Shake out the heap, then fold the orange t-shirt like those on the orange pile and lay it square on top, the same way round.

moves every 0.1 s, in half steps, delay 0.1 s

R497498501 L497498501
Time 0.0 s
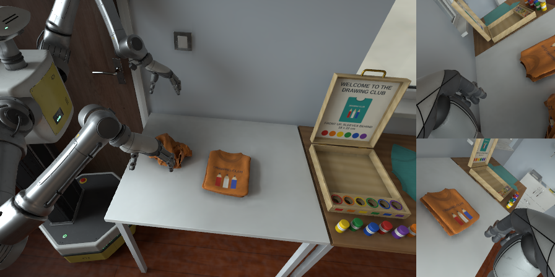C544 R459646372500600500599500512104t509490633i525612635m507613635r489613631e390625300 L454645478500600500401500488104t509510633i525388635m506387635r489387631e380533518

B499497500
B497491500
R497498501 L497498501 B494481500
B490471499
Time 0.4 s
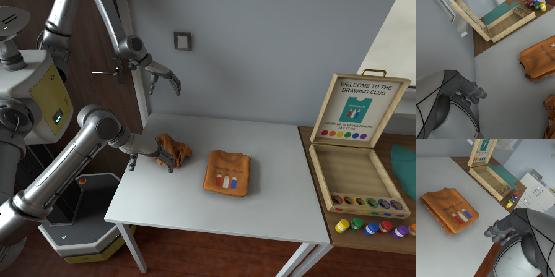C544 R458646369500600500599500512104t509490633i525612635m507613635r489613631e389625296 L454645475500600500401500488104t509510633i525388635m506387635r489387631e379533514

B487462499
B484454499
B482447499
B481442499
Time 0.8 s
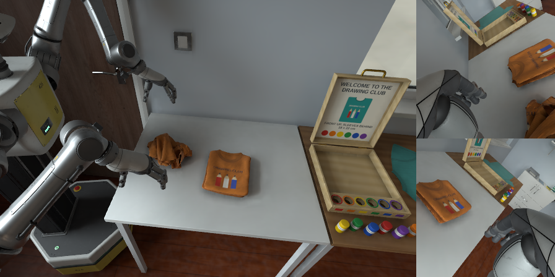C544 R454646349500600500599500512104t509490633i525612635m507613635r489613631e384624277 L450645455500600500401500488104t509510633i525388635m506387635r489387631e375533495

B479437499
B478434498
B477432498
B478433498
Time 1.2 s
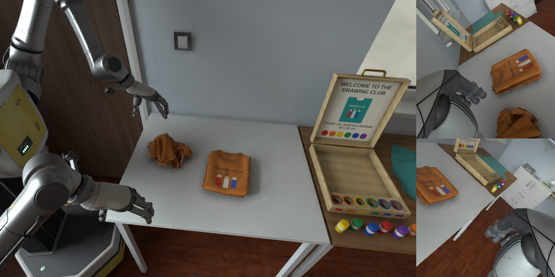C544 R448646325500600500599500511104t509490633i525612635m507613635r489613631e380625256 L445645430500600500401500489104t509510633i525388635m506387635r489387631e371533475

B478434499
B479437499
B480441499
B482447499
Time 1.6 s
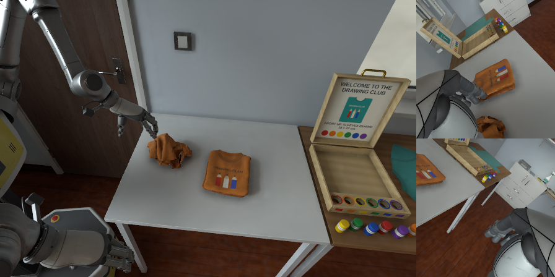C544 R442646296500600500599500511104t509490633i525612635m507613635r489613631e373625228 L439645402500600500401500489104t509510633i525388635m506387635r489387631e366533447

B484454499
B487462499
B490471499
B494481499
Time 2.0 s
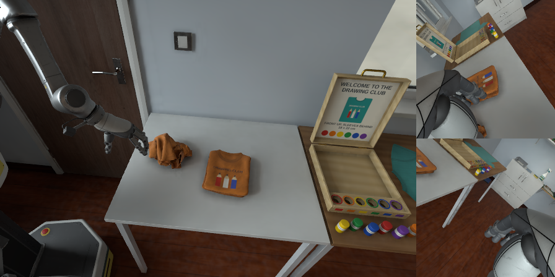C544 R438646277500600500599500511104t509490633i525612635m507613635r489613631e369625208 L435645383500600501401500489104t509510633i525388635m506387635r489387631e361533426

B497490500
B499495503
B500494509
B500489516
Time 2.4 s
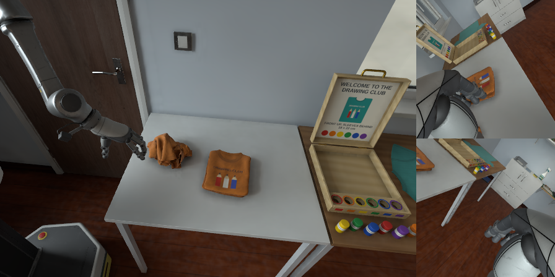C544 R438646274500600500599500512104t509490633i525612635m507613635r489613631e369625202 L434645380500600500401500488104t509510633i525388635m506387635r489387631e360533421

B500482525
B501475533
B501470541
B502465548
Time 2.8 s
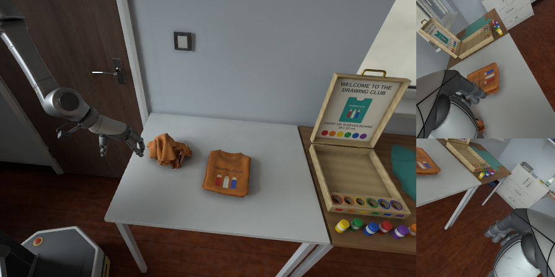C544 R444646277500600500598500519104t509490633i525612635m507613635r489613631e377625200 L432645382500600500402500481104t509510633i525388635m506387635r489387631e356533417

B502460555
B503455561
B503452566
B503448572
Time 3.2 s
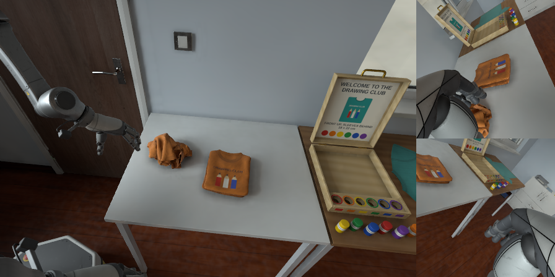C544 R458646286500600500593500537104t509490633i525612635m507613635r489613631e410625198 L427645387500600500407500463104t509510633i525388635m506387635r489387631e345533407

B503445576
B504441580
B505439583
B505438586
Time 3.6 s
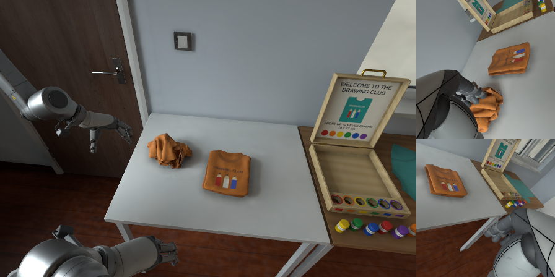C544 R472646300500600500582500557104t509490633i525612635m507613635r489613631e445625204 L419645392500600500418500443104t509510633i525388635m506387635r489387631e335533393

B505437588
B505436587
B505436587
B505437587
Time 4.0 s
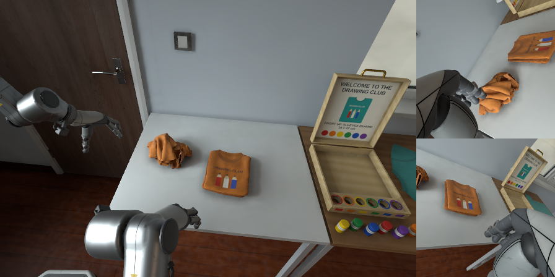C544 R484646320500600500565500576104t509490633i525612635m507613635r489613631e482625220 L410645395500600500435500424104t509510633i525388635m506387635r489387631e328533375

B505438586
B505439583
B504442580
B504445576
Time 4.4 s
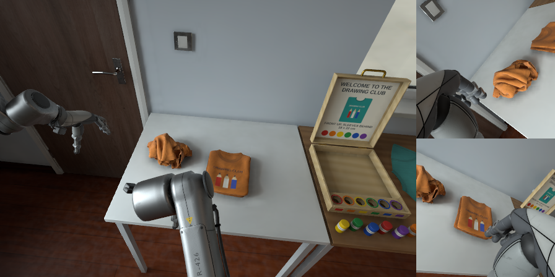C544 R490646338500600500548500588104t509490633i525612635m507613635r489613631e505625237 L402645396500600500452500412104t509510633i525388635m506387635r489387631e325533361

B503448571
B503452566
B502457560
B502461554
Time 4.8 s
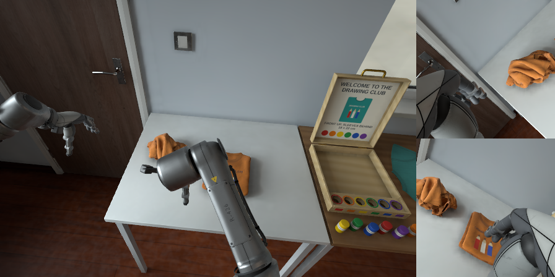C544 R492646356500600500529500596104t509490633i525612635m507613635r489613631e528625261 L394645395500600500471500404104t509510633i525388635m506387635r489387631e326533345

B501466547
B501471539
B501477531
B501482524
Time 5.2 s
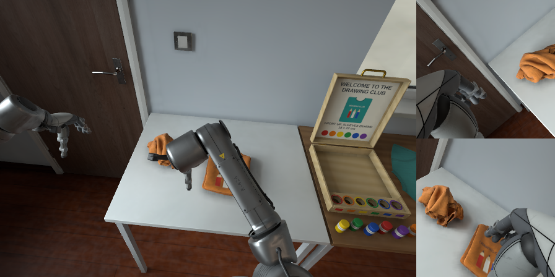C544 R491646369500600500516500599104t509490633i525612635m507613635r489613631e541625283 L389645394500600500484500401104t509510633i525388635m506387635r489387631e329533333

B500488516
B500494508
B501494502
B502485500
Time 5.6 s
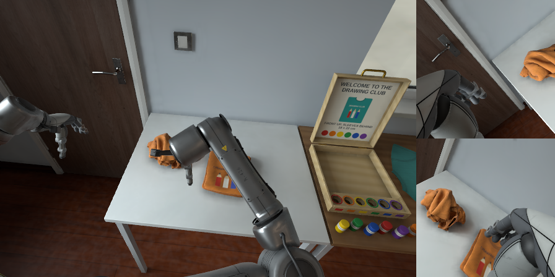C544 R491646371500600500513500599104t509490633i525612635m507613635r489613631e544625287 L388645393500600500487500401104t509510633i525388635m506387635r489387631e330533331

B504472500
B505459500
B507449500
B507442500
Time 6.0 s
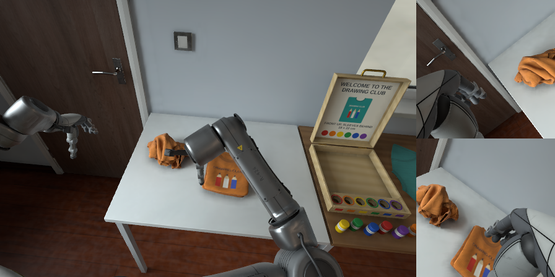C544 R506646372500600500513500599104t509490633i525612635m507613635r489613631e560625287 L403645394500600500487500401104t509510633i525388635m506387635r489387631e346533331

B508439501
B508438501
B508442501
B507448500
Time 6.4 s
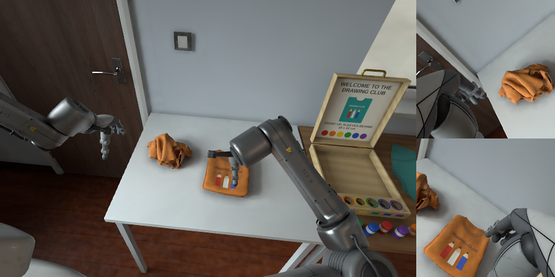C544 R529646372500600500513500599104t509490633i525612635m507613635r489613631e579625287 L426645393500600500487500401104t509510633i525388635m506387635r489387631e365533331

B506457500
B504468500
B502481500
hold
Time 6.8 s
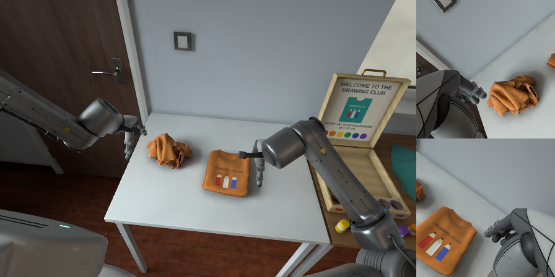C544 R546646372499600500512500599104t509490633i525612635m507613635r489613631e597625288 L442645394499600500488500401104t509510633i525388635m506387635r489387631e383533331

hold
hold
hold
hold
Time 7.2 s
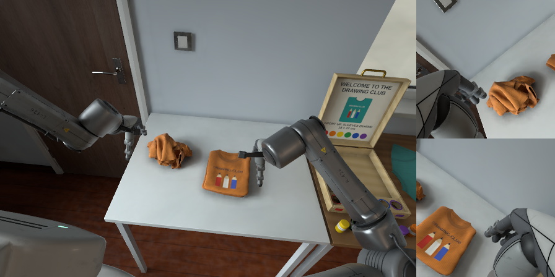C544 R545646372500600500512500599104t509490633i525612635m507613635r489613631e599625287 L442645394500600500488500401104t509510633i525388635m506387635r489387631e385533331

hold
hold
hold
hold
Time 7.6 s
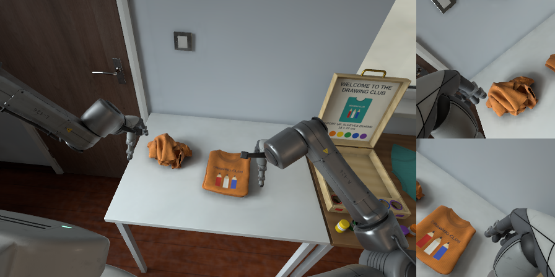C544 R546646372500600500513500599104t509490633i525612635m507613635r489613631e599625287 L443645394500600500487500401104t509510633i525388635m506387635r489387631e385533331

hold
R489498507t500501500i500499500m500499500r500499500
R478498517t501504501i500496501m500495500r500496500
R461500531500498500500t501507501i500493501m500492500r500492500
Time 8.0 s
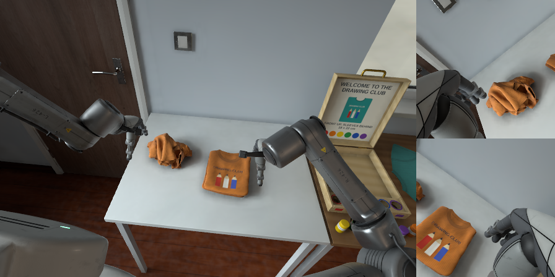C544 R545646373500600500513500599104t509491633i525611635m507612635r489612631e599625288 L443645393500600500488500401104t509510633i525388635m506387635r489387631e385533331

R450502542t501509500i500491500m500490500r500490500
R439504552500496500500t500502500i500498500m500499500r500495500
R433506558t500512501i500495501m500498500r500496500
R430510561503496499500t500501500i500500499m500498500
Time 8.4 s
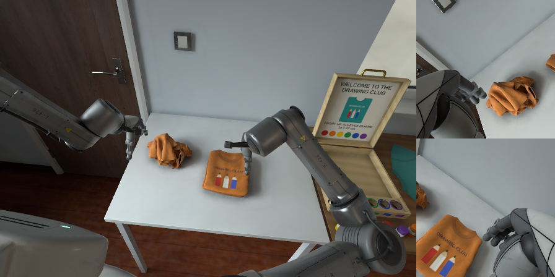C544 R533647384500600499510501599089t510499634i525604636m506605635r489603631e592629308 L443645394500600500488500401104t509510633i525388635m506387635r489387631e385533331

R430514563503496499500t500502499i500498499m500495500r500497500
R431518562t500499499i500499499m500496500e445526581
R433520563500496500500t500504500i500497500m500498500e444528576
R436524562502496501500t501516501i500490501m500495500
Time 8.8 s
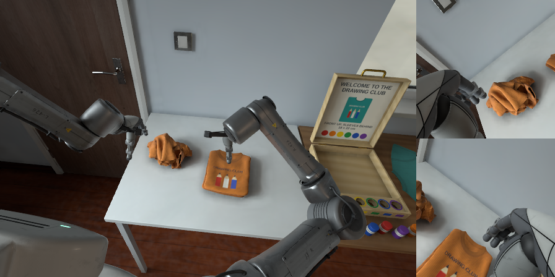C544 R521650396500600499508501600082t511502634i525601635m506600635r489600631e585632321 L443645394500600500488500401104t509510633i525388635m506387635r489387631e385533331

R437528563503496499500t500500499i500499500m500499500
R438530561503496499500t499496500
R438532561502496501500t499492499m500502500
R442536563502496501500
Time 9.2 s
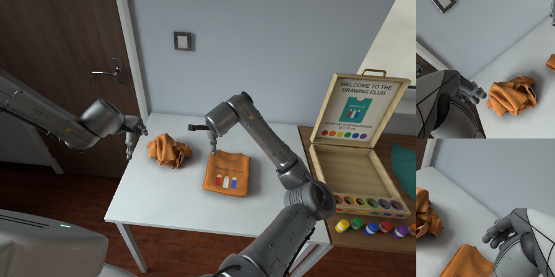C544 R508656410500600499505501600078t511505634i525599635m506598635r489600631e573636334 L443645394500600500488500401104t509510633i525388635m506387635r489387631e385533331

R444540564502496501500
R445542563503496499500e442526540
R447542562503496499500e439530536
R450544561502496501500e441526533
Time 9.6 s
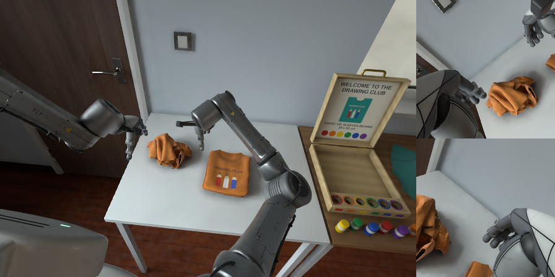C544 R497665423501600499502501600080t511503634i525599635m506599635r489600631e561639343 L443645394500600500488500401104t509510633i525388635m506387635r489387631e385533331

R452548562502496501500
R456556560
R463560555
R471562546
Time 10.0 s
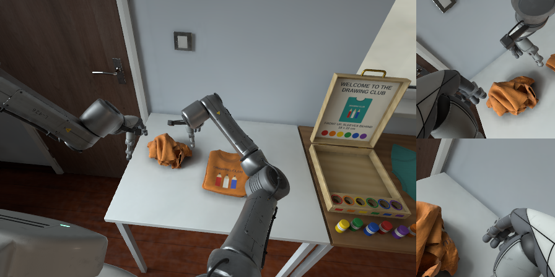C544 R486677437500600499500501600080t511503634i525599635m506599635r489600631e546644351 L442645394500600500488500401104t509510633i525388635m506387635r489387631e385533331

R478556538
R485544526
R492532518
R495516509
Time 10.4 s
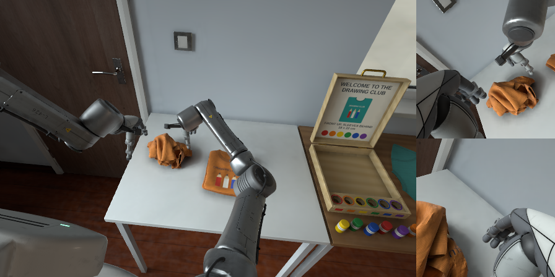C544 R482687444500600499500501600080t511503634i525599635m506599635r489600631e540647353 L442645394500600500488500401104t509510633i525388635m506387635r489387631e385533330

hold
hold
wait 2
R501498498
R502496497
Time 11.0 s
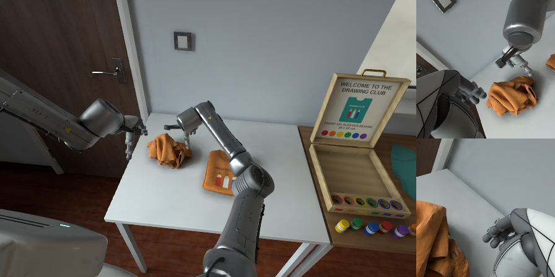C544 R482688444500600500500500600080t511503634i525599635m506599635r489600631e539648353 L442645394500600500488500401104t509510633i525388635m506387635r489387631e385533330

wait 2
R499498497
hold
R499502497
R497520498e490520497
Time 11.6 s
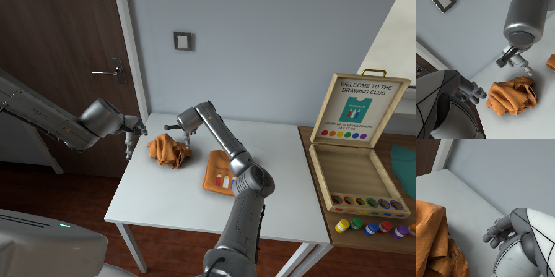C544 R482688444500600500500500600080t511503634i525599635m506599635r489600631e540648353 L442645394500600500488500401104t509510633i525388635m506387635r489387631e385533331

R492542498
R489554498
R491556499
R494556499
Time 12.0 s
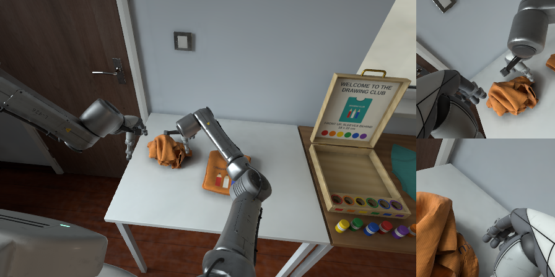C544 R481696444500600500500500600080t511503634i525599635m506599635r489600631e538652353 L442645394500600500488500401104t509510633i525388635m506387635r489387631e385533331

R492550498
R495532497
hold
hold
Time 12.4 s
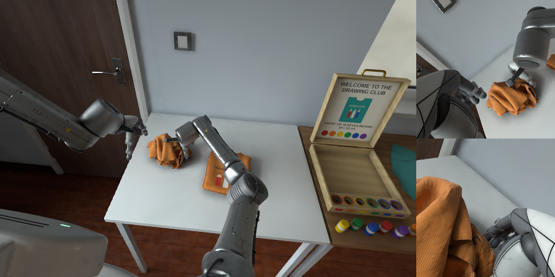C544 R480705444500600500500500600080t511503634i525599635m506599635r489600631e536656352 L442645394500600500488500401104t509510633i525388635m506387635r489387631e385533331

hold
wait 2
R499502497
R499506497
R499510497e500494500
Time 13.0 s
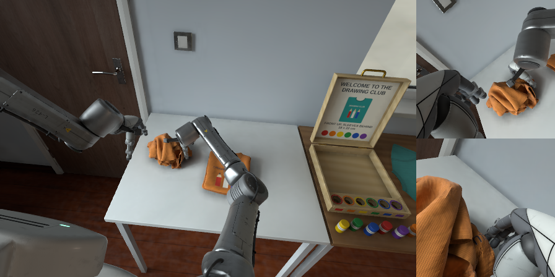C544 R480706444500600500500500600080t511503634i525599635m506599635r489600631e536656352 L442645394500600500488500401104t509510633i525388635m506387635r489387631e385533331

R498510499e498490503
R500508500
R499510497
R499508497
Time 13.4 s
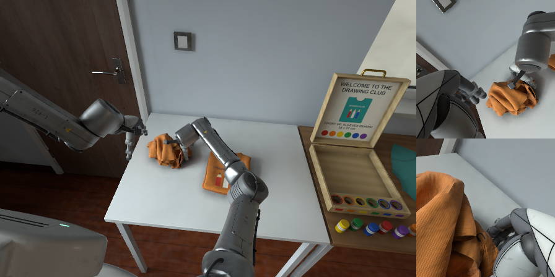C544 R480708445500600500500500600080t511503634i525599635m506599635r489600631e536655352 L442645394500600500488500401104t509510633i525388635m506387635r489387631e385533331

R499508497
R501508498
R501510498
R499510497
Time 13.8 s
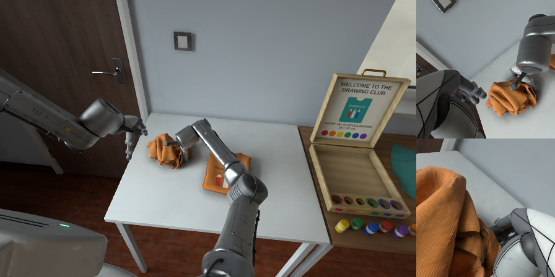C544 R480711445500600500500500600080t511503634i525599635m506599635r489600631e536656351 L442645394500600500488500401104t509510633i525388635m506387635r489387631e385533331

R499510497
R501498498500500500500
hold
hold
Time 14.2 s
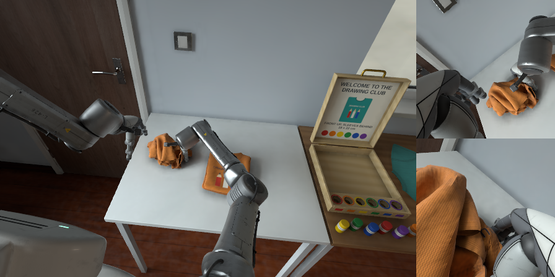C544 R480711445500600501500499600080t511503634i525599635m506599635r489600631e536657351 L442645393500600500488500401104t509510633i525388635m506387635r489387631e385533331

hold
R498498496
hold
Rt500502500i500499500m500499500
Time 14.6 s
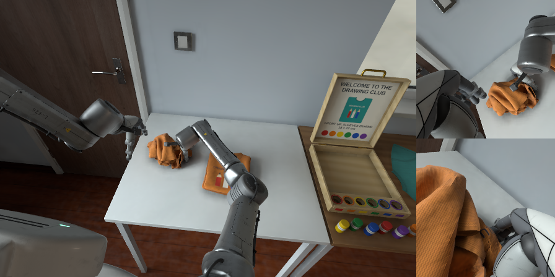C544 R480711445500600500500500600080t511503634i525599635m506599635r489600631e536656351 L442645394500600500488500401104t509510633i525388635m506387635r489387631e385533331

Rt501506500i500495500m500496500r500496500
Rt501507500m500495500r500495500
Rt501506500i500495500m500495500r500495500
Rt501505500i500495500m500495500r500495500
Rt501505500i500495500m500495500r500495500
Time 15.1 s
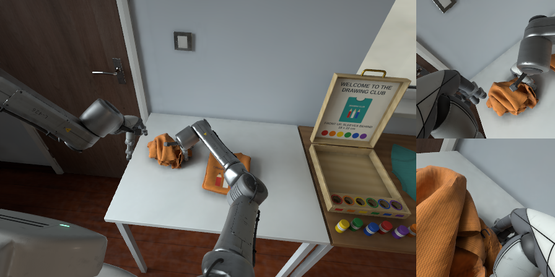C544 R480711445500600500500500600069t512510634i525594635m506595635r489596631e536656351 L442645394500600500488500401104t509510633i525388635m506387635r489387631e385533331

Rt501505500i500495500m500495500r500495500
Ri500495500m500495500r500495500
Rt501504500i500495500m500495500r500495500
Ri500495500m500495500r500495500
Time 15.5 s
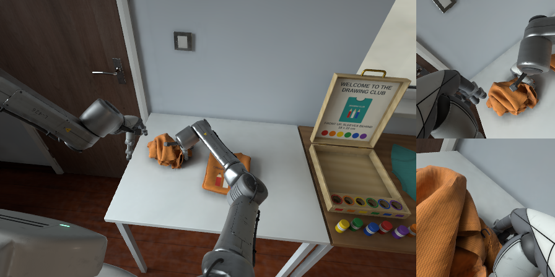C544 R480711445500600500500500600058t513515633i525588635m506590635r489589631e536656351 L442645394500600500488500401104t509510633i525388635m506387635r489387631e385533331

Rt501504500i500495500m500495500r500495500
Ri500495500m500495500r500495500
Rt500503501i500495500m500495500r500495500
Rt500503501i500495500m500495500r500495500
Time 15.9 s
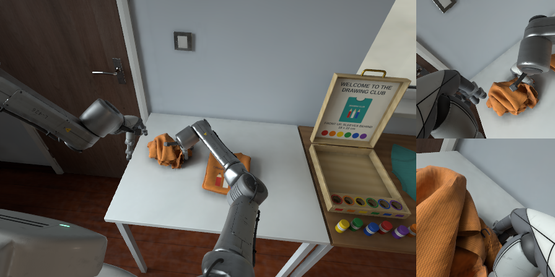C544 R480711445500600500500500600048t513519633i525583635m506584635r489583631e536656351 L442645394500600500488500401104t509510633i525388635m506387635r489387631e385533331

R499500497t500503500i500495500m500496500r500495500
Rt501504500i500495500m500495500r500495500
Rt501505500i500495500m500496500r500495500
R501502498i500495500m500496500r500495500
